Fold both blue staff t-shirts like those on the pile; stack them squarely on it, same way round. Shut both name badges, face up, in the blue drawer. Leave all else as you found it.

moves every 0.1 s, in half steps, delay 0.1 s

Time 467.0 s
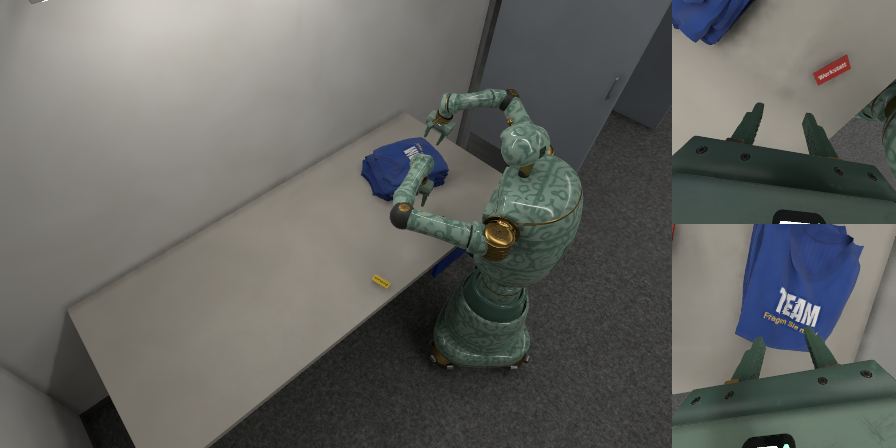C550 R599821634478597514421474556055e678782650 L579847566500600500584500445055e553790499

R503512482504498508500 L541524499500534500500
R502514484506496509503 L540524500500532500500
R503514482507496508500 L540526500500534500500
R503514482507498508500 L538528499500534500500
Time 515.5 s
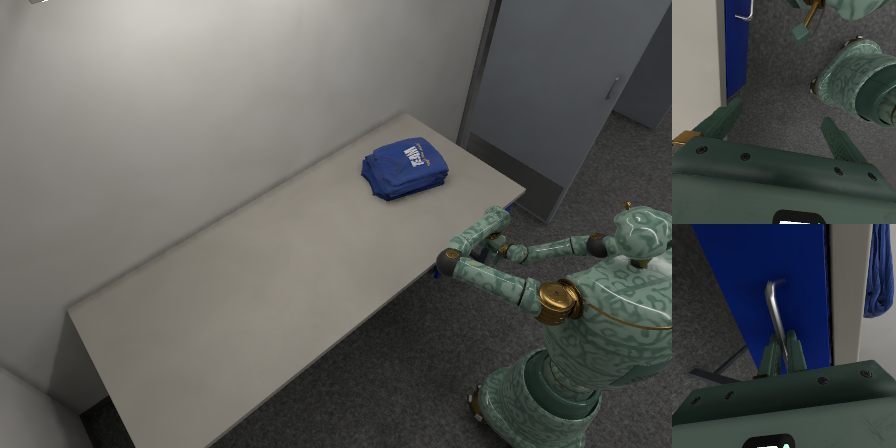C550 R653903558441541569473409531010e740837499 L637856505500600500563500423110e587795453

R493500512
R496502507
R500502504
hold
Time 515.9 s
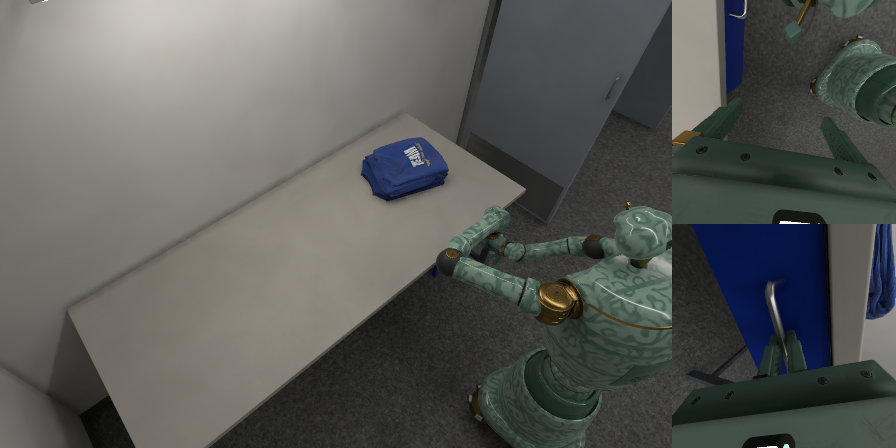C550 R652903560441541570473409531010e737837497 L637855505500600500563500423110e587795453

hold
R500502504
R499502506
R498502508
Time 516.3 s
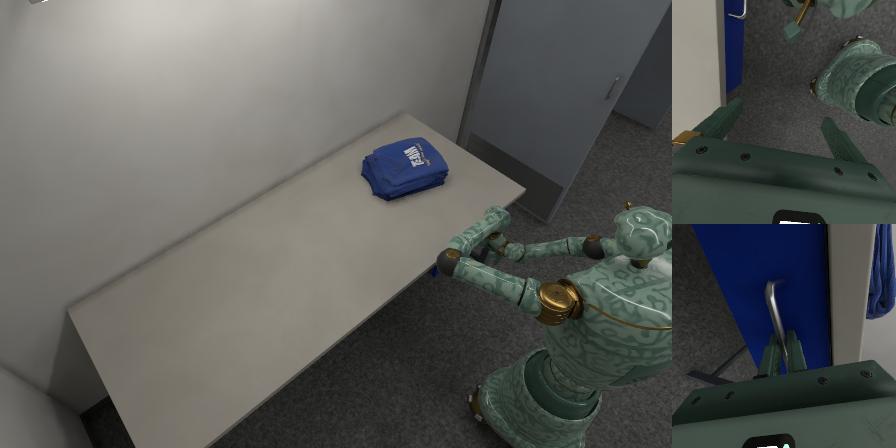C550 R652903560441541570473409531010e737837497 L637855505500600500563500423110e587795453

R497502510
hold
hold
hold
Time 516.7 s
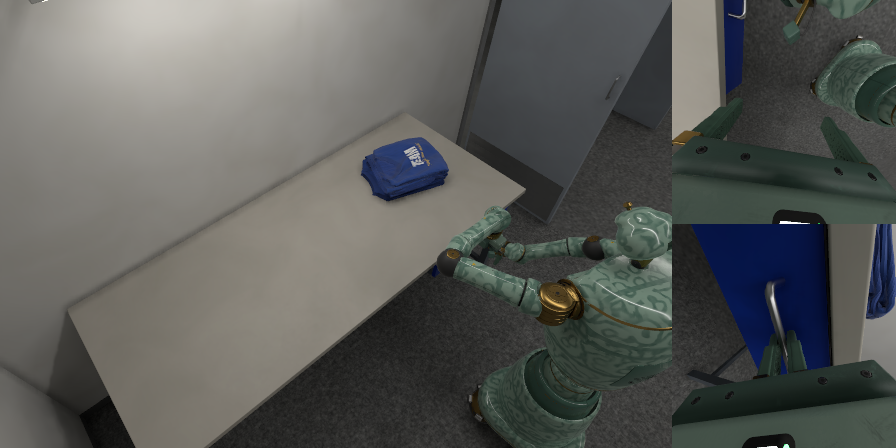C550 R652903560442541570473409531010e737837496 L637855505500600500563500423110e587795453

R499500506500500500510
R501500503500500500526
hold
hold
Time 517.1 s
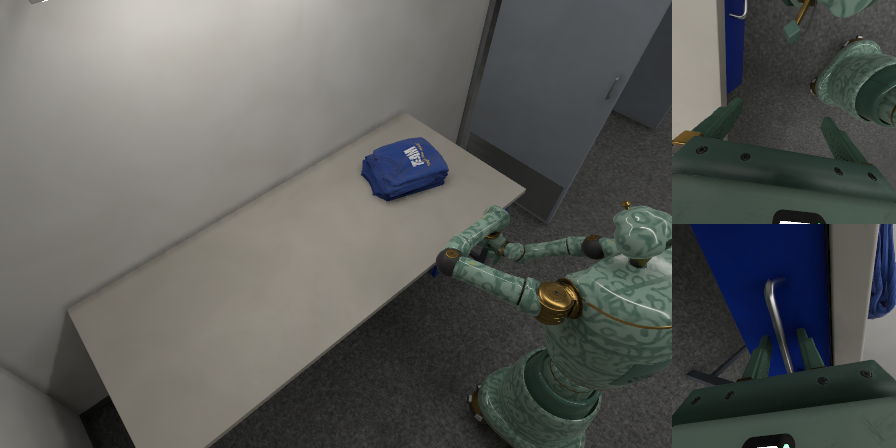C550 R652903561442541570473409531036e737837497 L637856506500600500563500423110e587795453

hold
R501500498
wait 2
R514490485e527494521
R525482468500500500503e555492537
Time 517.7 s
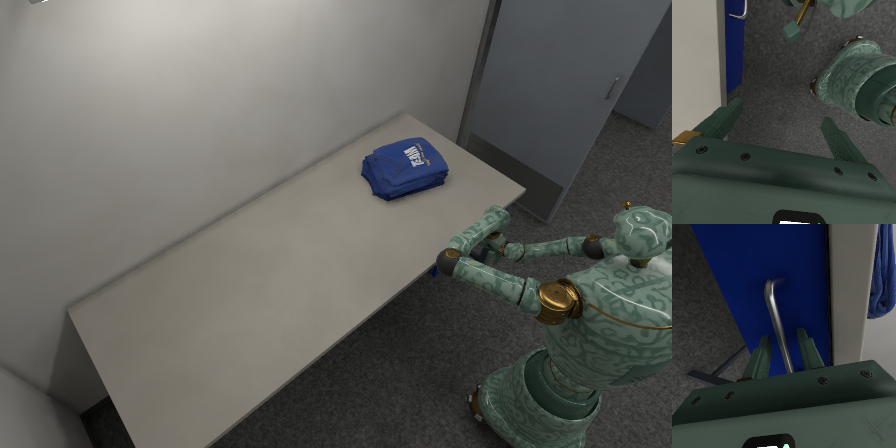C550 R652903560442541570473409531036e739837499 L637856505500600500563500423110e587795453

R531478463e563494535
R531476463500500500510e557496526
R531476463e553498520
R531478463500500500511e549500515
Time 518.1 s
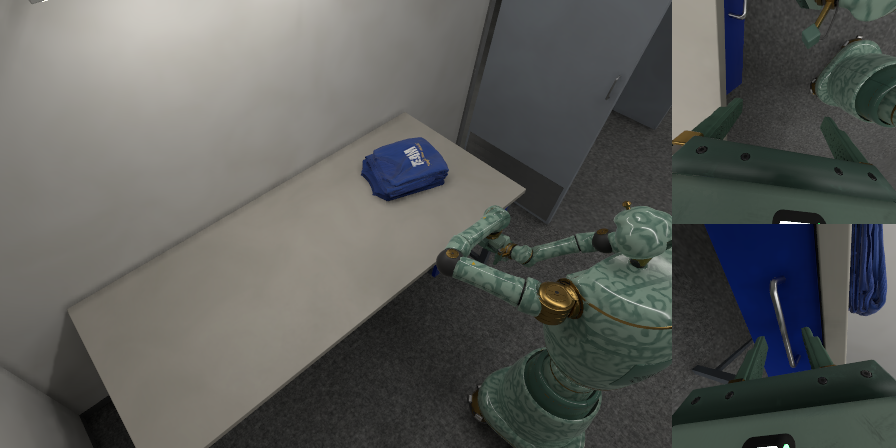C550 R659898552442542570472409531049e752836505 L637856505500600500563500423110e587795453

R531478463e546500513
R529474466500502500513e541496513
R529466471491504495500
R533460475482508487512
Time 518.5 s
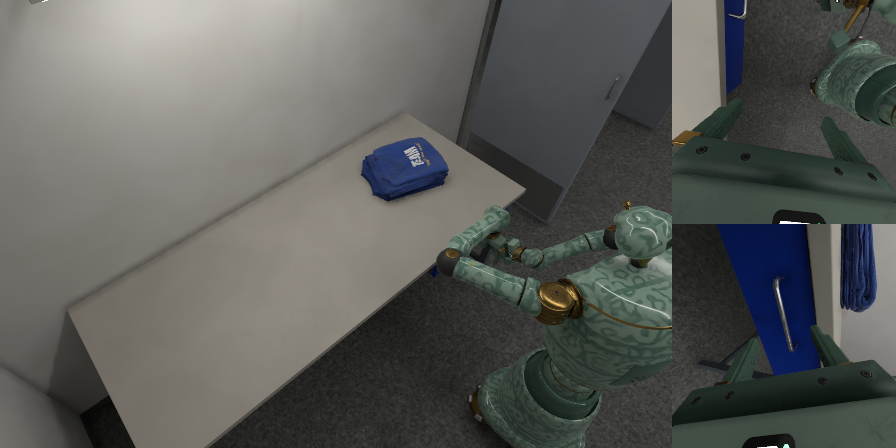C550 R665893544443543570472410533073e761834508 L637856505500600500563500423110e587795453

R540452484475510483500
R545444490473510482513
R551436495476510481500
R555428502476510481512e535434532
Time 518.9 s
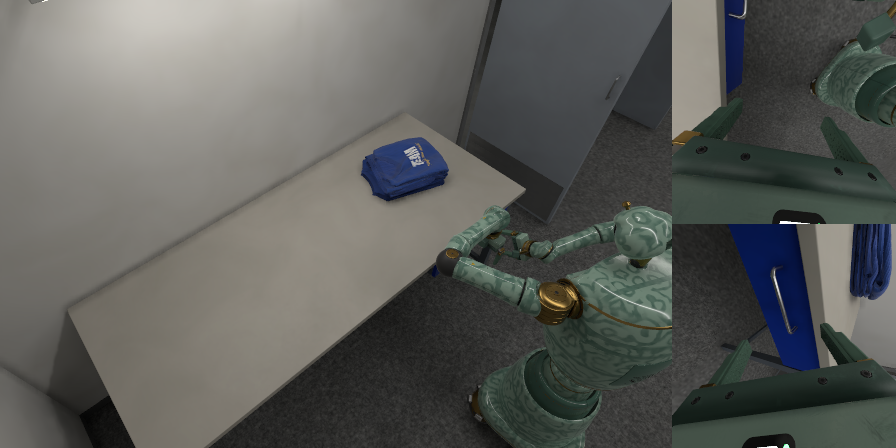C550 R674882541454561564465421550098e769825514 L637856505500600500563500423110e587795453

R559420509475510483500e537422531
R557420513477508484500e536422526
R535448507485504489500
R512480503
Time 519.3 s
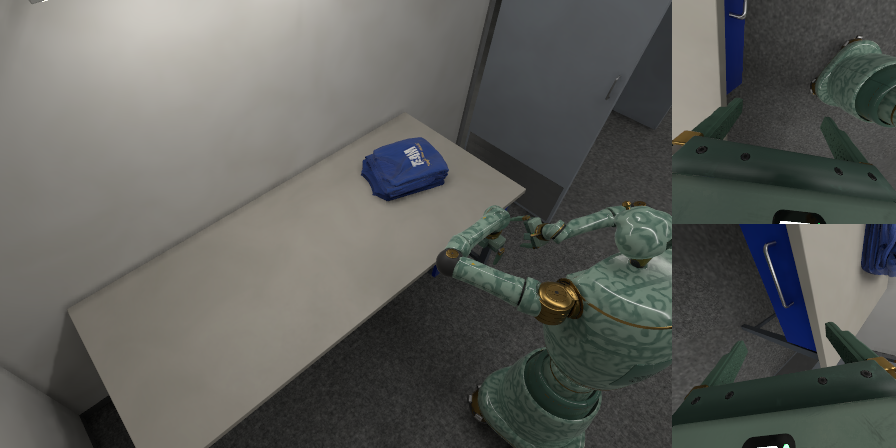C550 R686866543465575556460434564110e776811519 L637856505500600500563500423110e587795453

R502498501498502499500
hold
hold
R501498498
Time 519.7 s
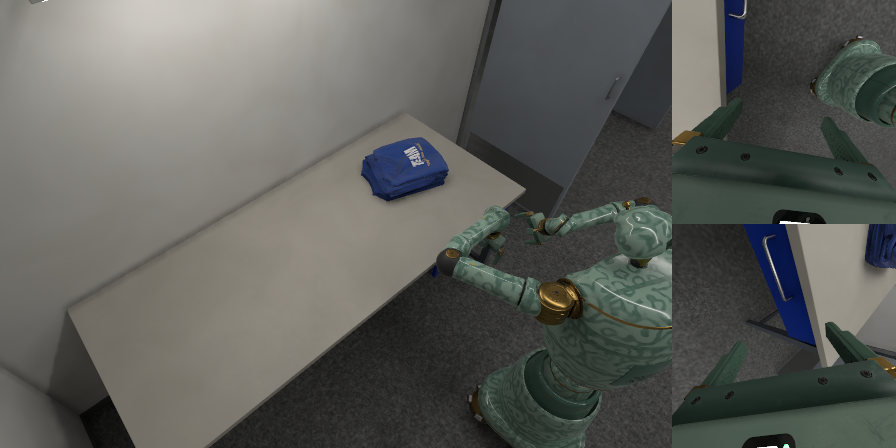C550 R687866543466577555460436566110e776811519 L637856505500600500563500423110e587795453

hold
hold
hold
hold
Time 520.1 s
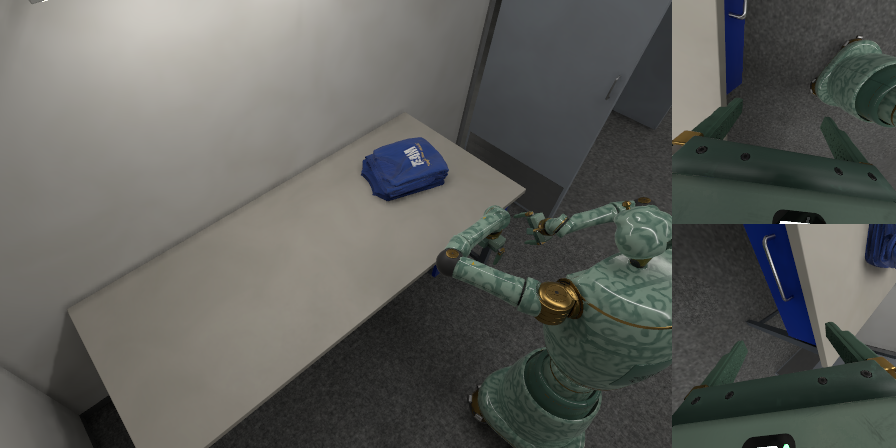C550 R687866543466577555460436566110e776811519 L637856505500600500563500423110e587795453

hold
hold
hold
hold
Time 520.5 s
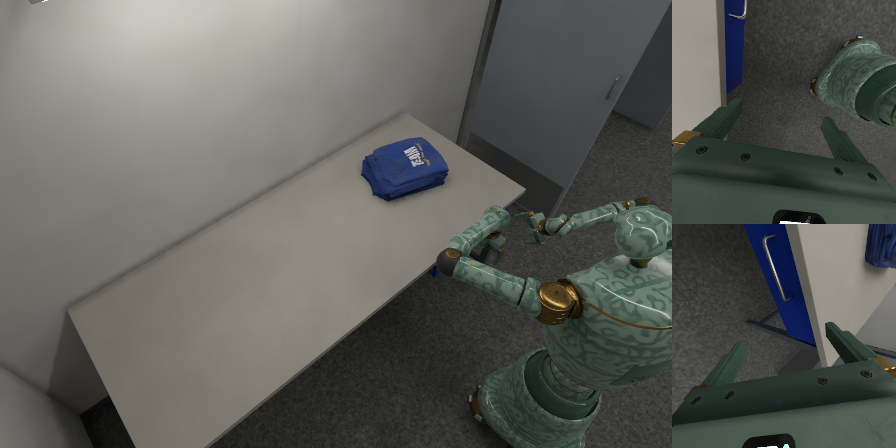C550 R687866543466577555460436566110e776811519 L637856505500600500563500423110e587795453

done
